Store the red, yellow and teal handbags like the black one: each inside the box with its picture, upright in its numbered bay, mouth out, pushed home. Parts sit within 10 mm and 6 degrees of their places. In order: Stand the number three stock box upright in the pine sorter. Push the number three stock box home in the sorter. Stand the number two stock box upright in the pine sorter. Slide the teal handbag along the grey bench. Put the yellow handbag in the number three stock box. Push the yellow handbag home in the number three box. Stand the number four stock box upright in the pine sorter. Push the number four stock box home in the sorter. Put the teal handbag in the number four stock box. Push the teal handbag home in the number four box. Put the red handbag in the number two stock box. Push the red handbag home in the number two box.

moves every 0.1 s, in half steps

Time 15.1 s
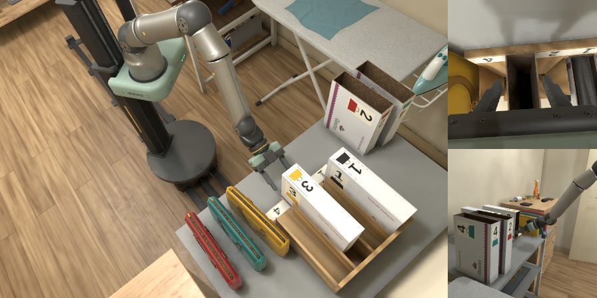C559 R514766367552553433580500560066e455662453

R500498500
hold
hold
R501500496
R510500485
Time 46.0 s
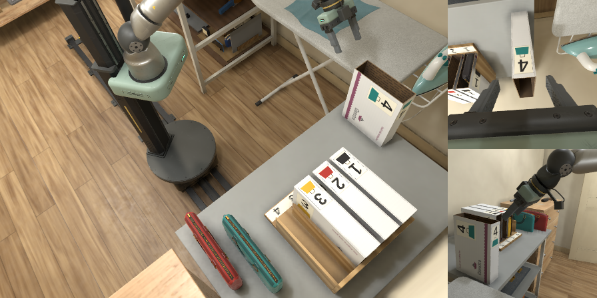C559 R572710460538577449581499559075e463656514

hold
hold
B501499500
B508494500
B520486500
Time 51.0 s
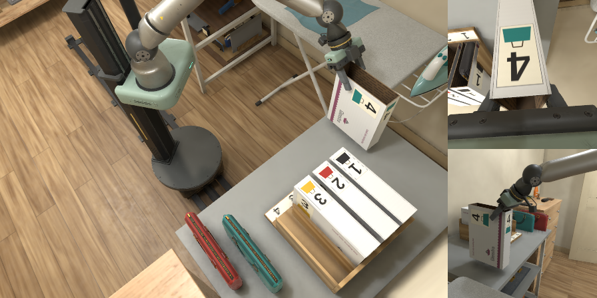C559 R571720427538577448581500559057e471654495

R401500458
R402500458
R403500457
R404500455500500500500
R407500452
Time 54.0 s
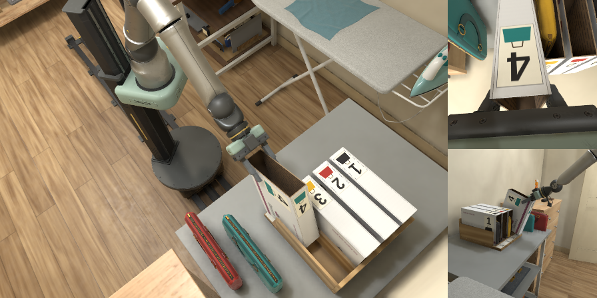C559 R501720355551554433579500561057e427630448

R532514456473500481500
R526520471473500481500
R515526482475500482500
R499536502480500484500
R484544520488500491500e508524473
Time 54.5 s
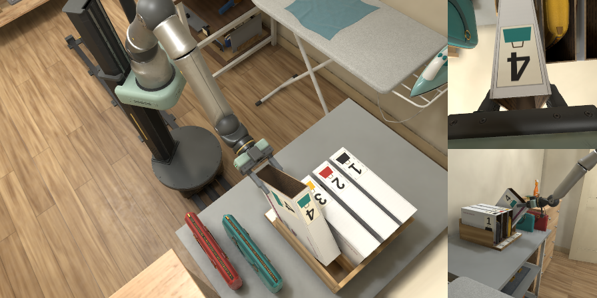C559 R505727349559525423580500561057e436640437

R474548535
R470560540505500504500
R472566539509500505500
R477570532510500508500
R491582514512500509500
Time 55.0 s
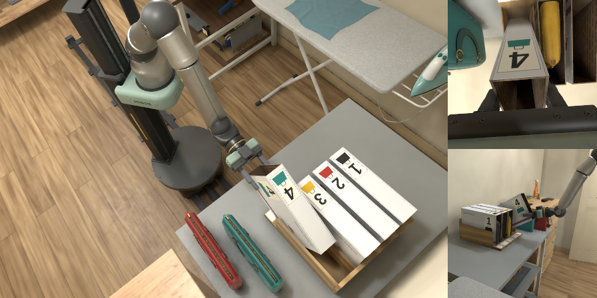C559 R498742358558527423579500561057e437644433

R503592497515500510500
R512594485515498512500
R517590477515498512500
R523584468515500510500
R527576463515500512500
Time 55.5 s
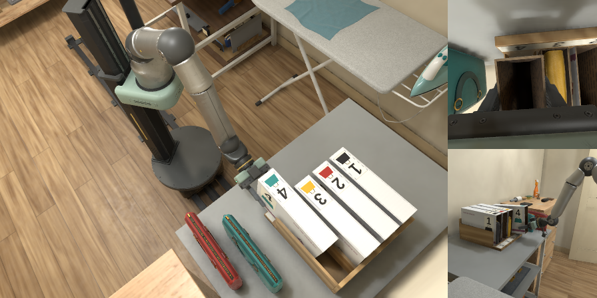C559 R503766352556540428579500561057e445659424

R530552460512500509500
R528528461
R518508475
R507502492
hold
hold
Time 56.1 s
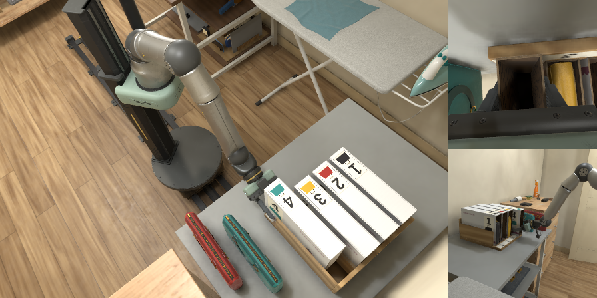C559 R508772345555544429579500561057e448666420

R500500500502500501510
R500500500502500501509
R500500500
hold
R491494514503500503500
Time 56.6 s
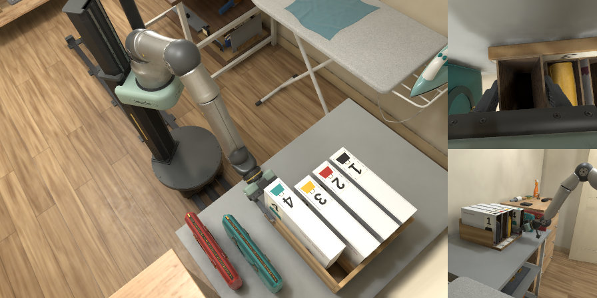C559 R508772345555545429579500561066e448666420

R474480535507500505500
R465472547509500505500
R464472548508500507500
R473480537506500507500
R487492517
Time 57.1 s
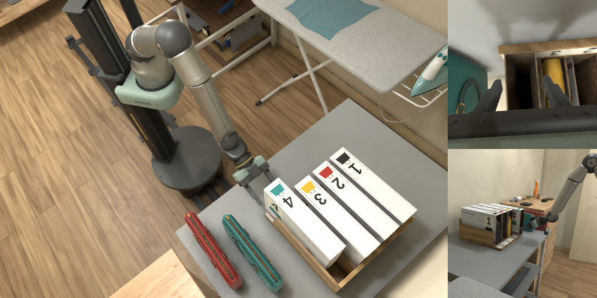C559 R500766356552553433579500561066e443654427

R497500501
hold
R500500500500500500481
hold
hold
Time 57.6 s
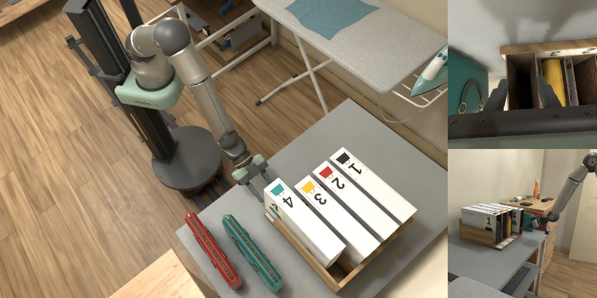C559 R500766356552553433579500561047e443654427

hold
R505500491
R517500477
R525500467
R529500464
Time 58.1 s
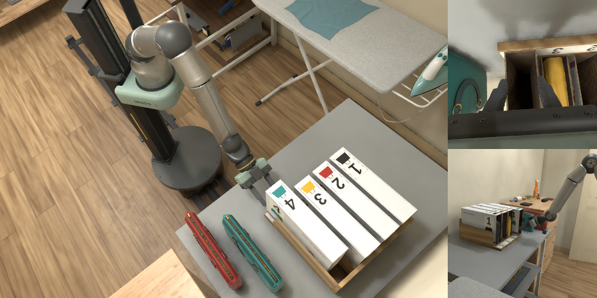C559 R502766353552553433579500561047e444656426

R527500463
R526500465
R519498473
R509500488
hold
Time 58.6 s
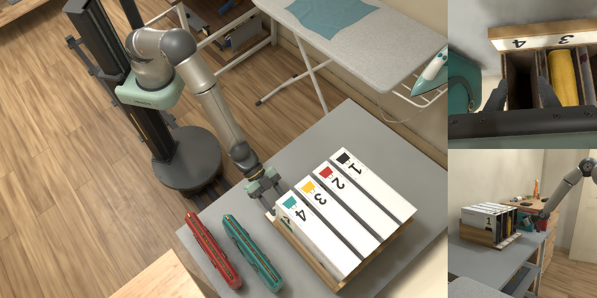C559 R509766345552553433579500561047e446660424

hold
R482490519
R462480537502500501505
R439472537505500504500
R421472528510500506512
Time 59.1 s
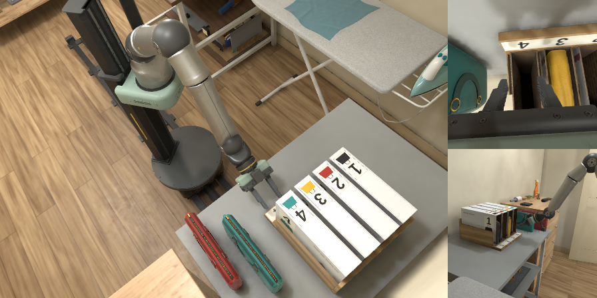C559 R503763350551554433579500561047e441652427

R412470518514500509500
R408468506515500512516
R407468497515500512500
R407466490517502511500
R410464483517502511500
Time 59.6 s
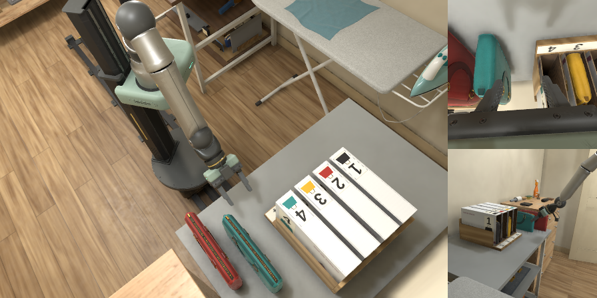C559 R475753352544568442580500560063e421639429

R415464476517500513500
R427466472515500512500
R445472477512500509503
R469484486507500505500
R490496494
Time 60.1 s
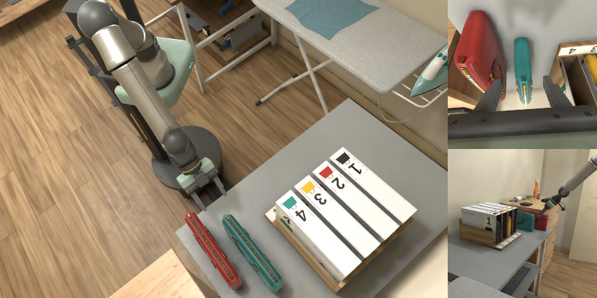C559 R458745346537578450580500560066e400635428

hold
hold
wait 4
R501502498
hold
hold
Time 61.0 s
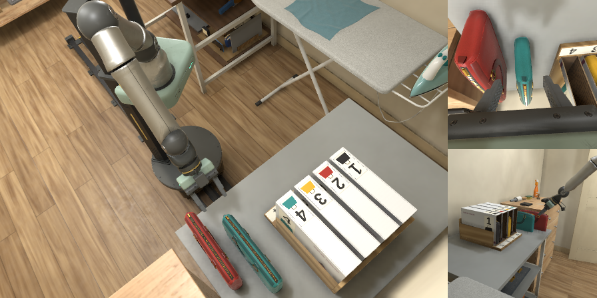C559 R458745345537578450580500560066e400636428

hold
R517518483
R533536463
R543546450
R540544445500502500500
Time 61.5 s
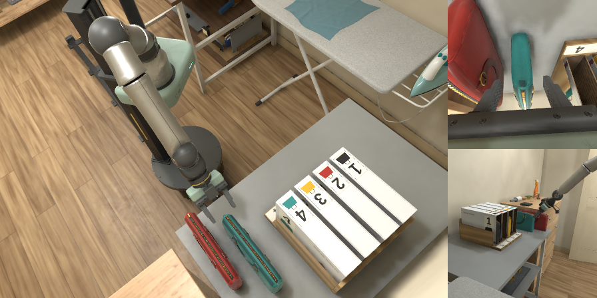C559 R466753337537578450580500560066e406642421

R539540449
R533534459500500500500
R517520477
hold
hold
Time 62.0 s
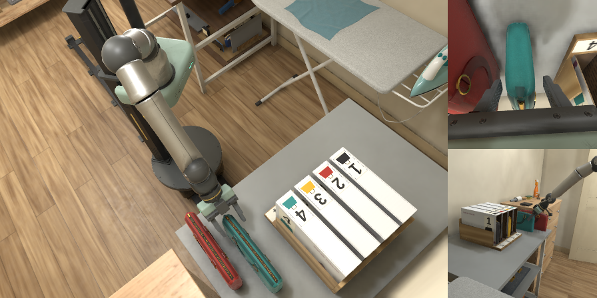C559 R471759329537579450580500560066e412652413

hold
R500500500500500500460
R500500500500500500460
R500500500500500500460
R500500500500500500490
R500496500500500500490
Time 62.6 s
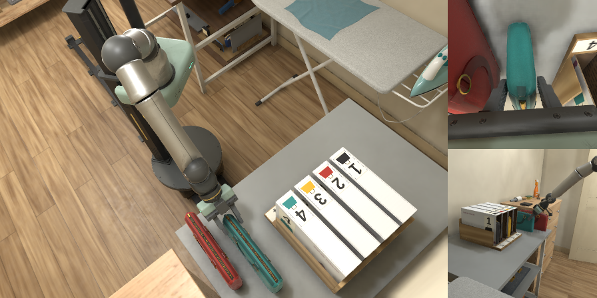C559 R471759329537578450580500560047e411651413

R500482500500500500490
R500464500
R501454498
R501458498
R500476500
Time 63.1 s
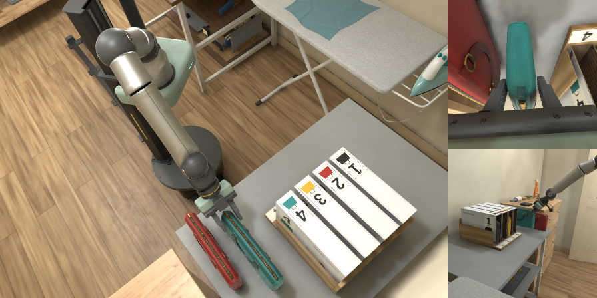C559 R471751330536579451580500560047e409648416

R500490500
hold
hold
R493498529496500499500
R487498561
R482498587
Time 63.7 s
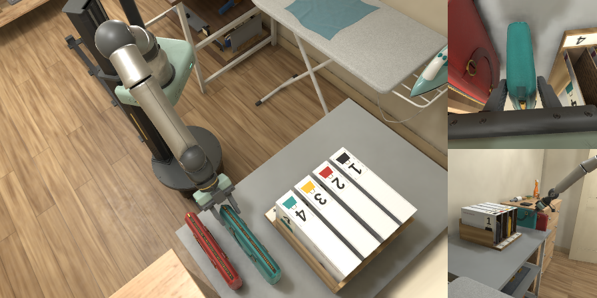C559 R470750336537578450580500560047e410643421

R478500597
R477500605
R479500605
R479500605
R482500604500496500500
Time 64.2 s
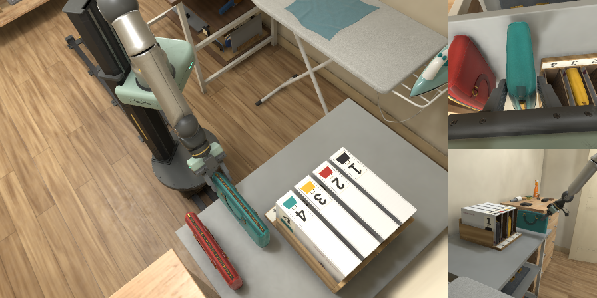C559 R463750365537578450580500560047e414630439

R498500600500488500500
R516502587500480500500
R529500558500476500500
R532498527499478497500
R521498508499488497500
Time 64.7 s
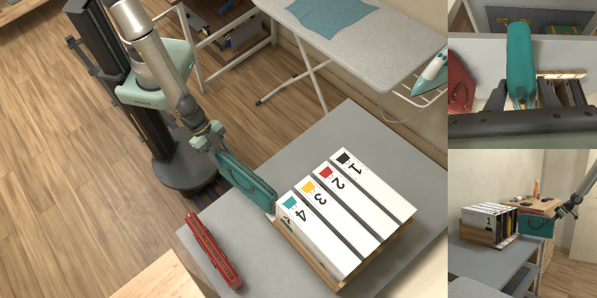C559 R467750384545578457569500573047e412626445

hold
hold
hold
R507498492
R513498483
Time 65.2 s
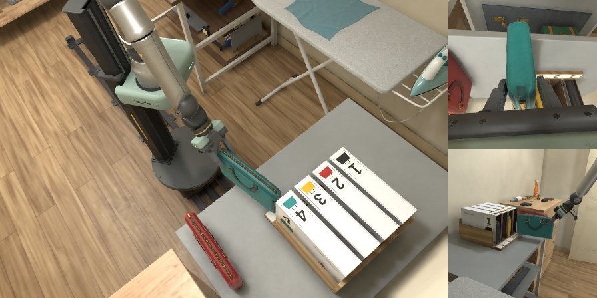C559 R468750384545579458568500574047e412627444

R514498480
R511498483
R505498487
R500496489
R495498490
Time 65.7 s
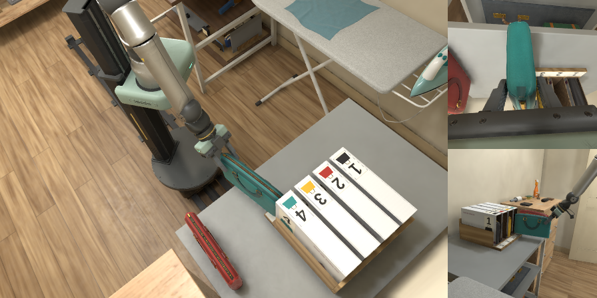C559 R471750380545579458568500574047e412628442

R495498492
R503498493499502497500
R513498494499504497500
R530498499498510499500
R542498501498516499500
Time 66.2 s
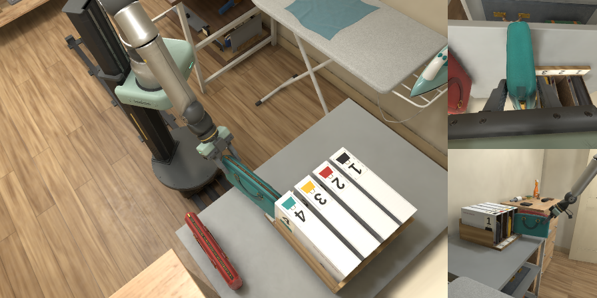C559 R473751378544579457571500571047e416629442

R548496497496516499500
R547496488497514497500
R545500477499510497500
R544504463498506499500
R545504449
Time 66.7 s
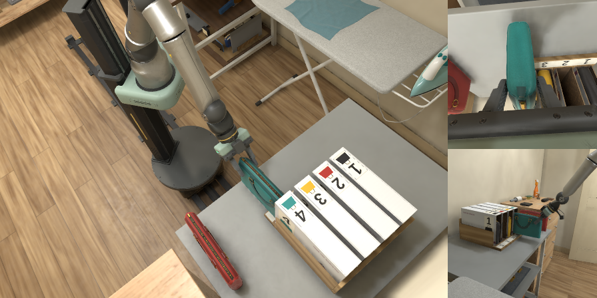C559 R485751374538579451579500562047e432633445

R548504441499502497500
R548502435
R550502436
R550502436
R546502436
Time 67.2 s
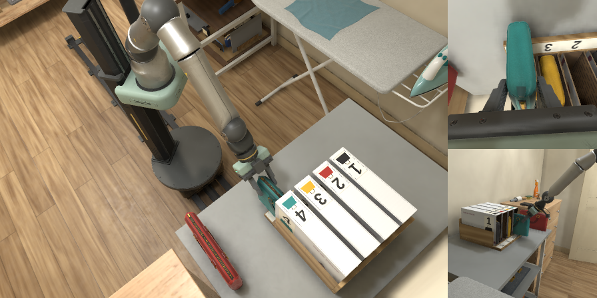C559 R501753355538579451579499561047e438643435

R540504447
R530504460
R517502479
hold
hold
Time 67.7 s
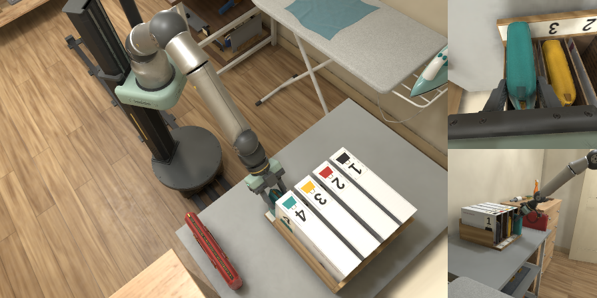C559 R507753346538578450579500561047e441650430

R500500500
R500500500501500503510
hold
hold
hold
R499502504
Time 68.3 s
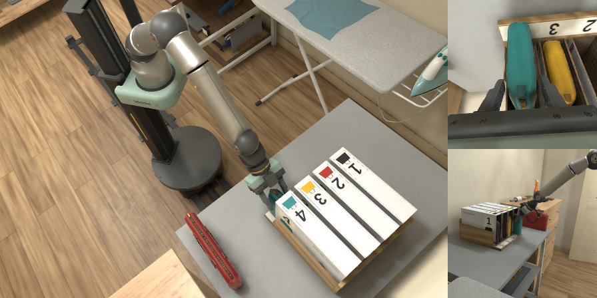C559 R507753346538578451579500561057e442650430

R485504522
R470506540
R465508547
R469508542
R480504524
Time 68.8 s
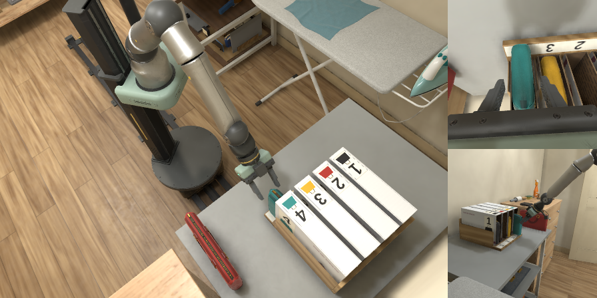C559 R500755356538578451579500561057e440644435

R493502508
hold
R500500500500500500477
hold
hold
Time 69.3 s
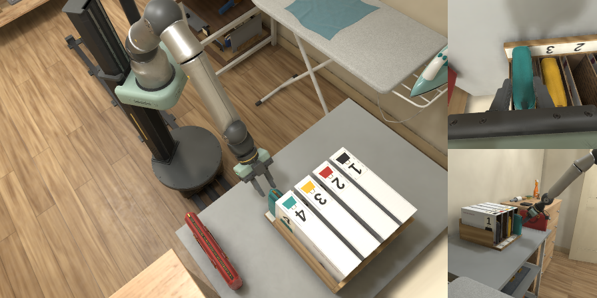C559 R499755357538578451579500561034e439644435

hold
R503500497
R512500485
R521500472
R527500463
R528500461
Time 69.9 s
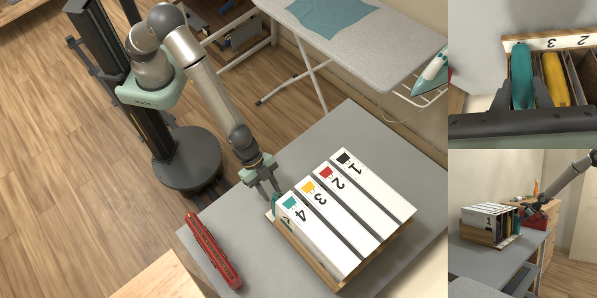C559 R504755351538578451579500561034e441647432

R526500465
R525500469
R516500480
hold
hold
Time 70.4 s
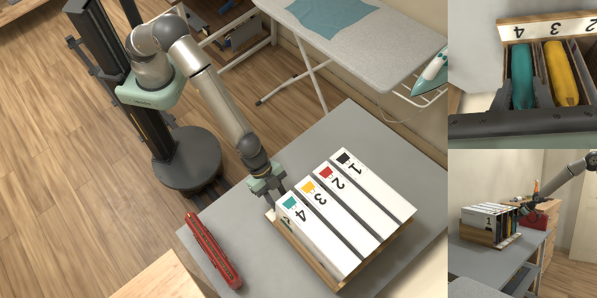C559 R509755345538578451579500561034e443652429

hold
R481492521
R459482540500500500507
R434480539
R412486528502500501515
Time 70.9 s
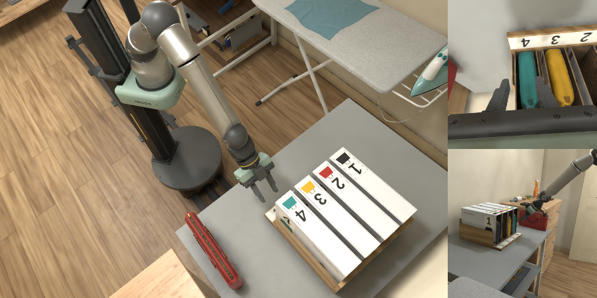C559 R497752352538578451579500561049e437644432

R399490519502502501500
R398490515502502501508
R398492510
R396492508502500501505
R397492506502502501500
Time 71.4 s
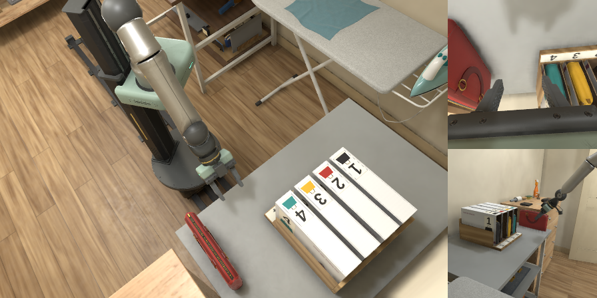C559 R468749355537579451580500560062e416635432

R397490501502502501503
R397490495
R397492490502502501500
R401492486
R405490481502500501500
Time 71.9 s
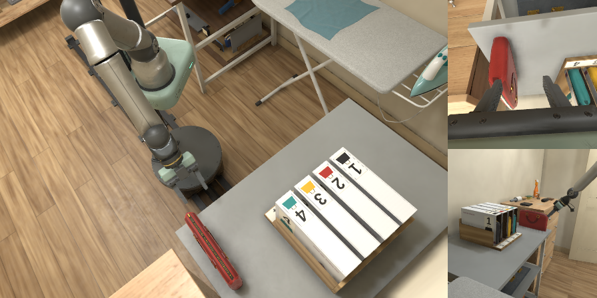C559 R440746352535580451581500559065e390632432

R417492481502500501500
R437494486502502501500
R467496492
R489498496
hold
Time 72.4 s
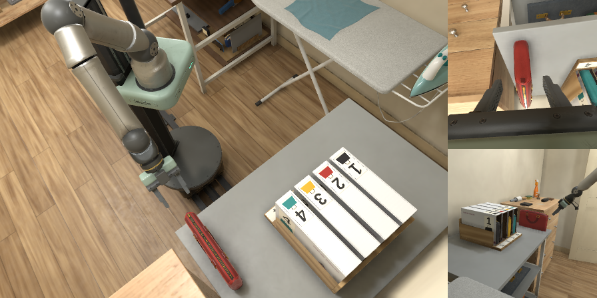C559 R429745350535581452581500558065e376634433

hold
R514518480
R529536458
R540546445
R541544443
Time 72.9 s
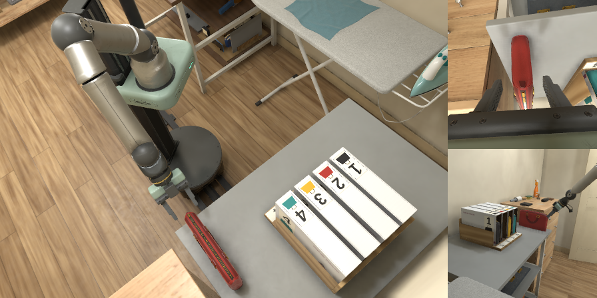C559 R436753340535581452581500558065e382640424

R538542446
R530534456
R517518477
R505506493
hold
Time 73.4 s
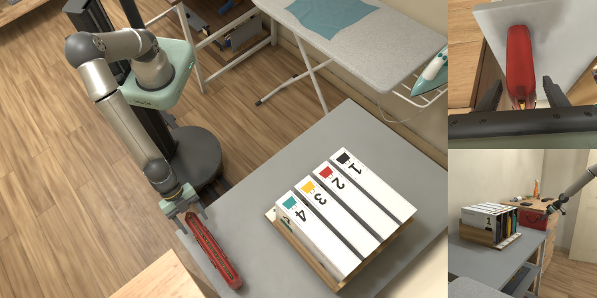C559 R441759333535581452581500558065e388647415

hold
R500498500500500500460
R500498500500500500460
R500500500500500500460
R500500500500500500490
R500496500500500500490
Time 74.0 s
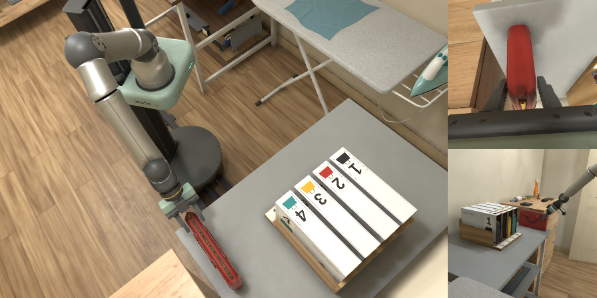C559 R441759333535581452581500558047e388647415

R500482500500500500490
R500464500
R501456498
R501460498496500499500
R501474498
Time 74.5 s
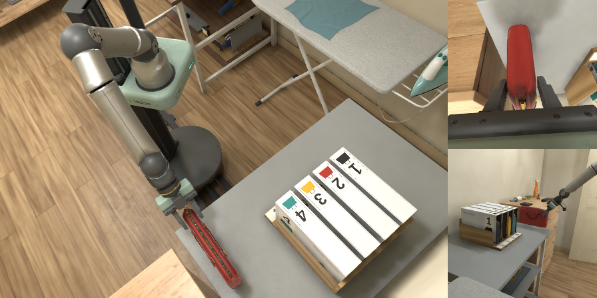C559 R441750333534581452581500558047e386644419

R500490500
hold
hold
R500498500
R500498504
R509498527
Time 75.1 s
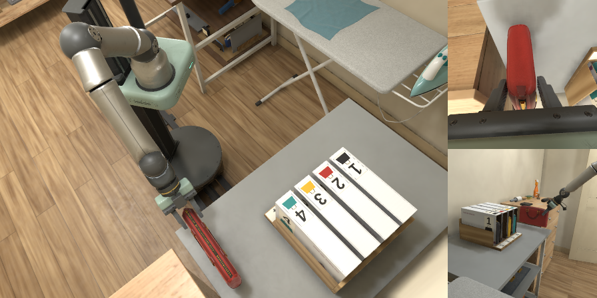C559 R441750333534581452581500558047e386643420

R520498555496498499500
R530500578498496499500
R537500589
R536500595501498498500
R538500596498496499500
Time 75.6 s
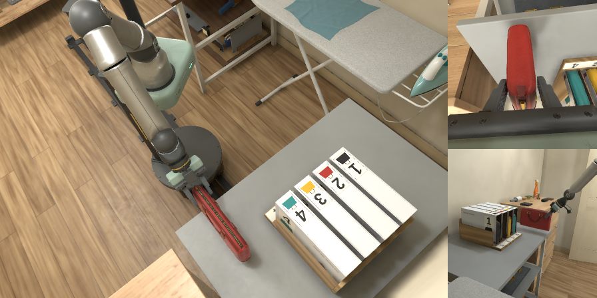C559 R448750351535580452580500559047e396633431

R539500594498496499500
R546500593500494500500
R552500588500494500500
R563500582501494498500
R574500575499492497500
